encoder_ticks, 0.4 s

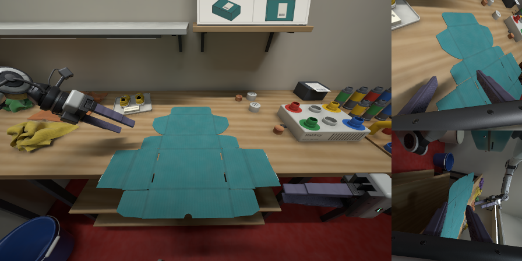R joints 78 92 -101 116 -21 56 -16, 335 -204 855, 6 94 -34, -5 34 94, 44. L joints 88 83 -84 101 -59 62 5, 488 323 892, 36 -59 -73, -21 -81 55, 96. Torso joints 235. Base. Head 8 42. Camera 153 12 1211, 74 10 -67, 14 -99 0
2935,3090,899,3368,1812,2683,1862,44,3052,2996,1090,3198,1379,2757,2110,96,235,0,0,2048,2139,2525

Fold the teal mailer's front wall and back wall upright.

2786,2975,744,3269,2120,2759,1452,44,2987,2988,1096,3086,1615,2759,1850,96,235,0,0,2048,2139,2525
